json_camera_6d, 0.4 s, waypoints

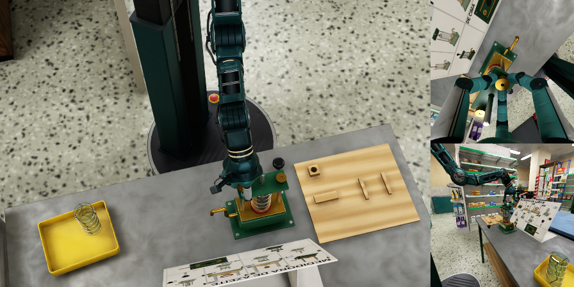R 71 110 1583, 4 48 88, -24 -85 47, 22, tips 0 -19 152, 17 10 152, -17 10 152. Base. Camera 1668, -4 -48 -88
{"arm": {"position": [0.071, 0.110, 1.583], "rotation": [-0.970, 0.231, -0.080, -0.241, -0.848, 0.472], "gripper": 0.022, "thumb": [0.000, -0.019, 0.152], "index": [0.017, 0.010, 0.152], "middle": [-0.017, 0.010, 0.152]}, "base": [0.000, 0.000, 0.000]}

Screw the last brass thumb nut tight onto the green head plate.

{"arm": {"position": [0.071, 0.109, 1.584], "rotation": [-0.641, 0.685, -0.346, -0.767, -0.552, 0.328], "gripper": 0.028, "thumb": [0.000, -0.022, 0.153], "index": [0.020, 0.011, 0.153], "middle": [-0.020, 0.011, 0.152]}, "base": [0.000, 0.000, 0.000]}
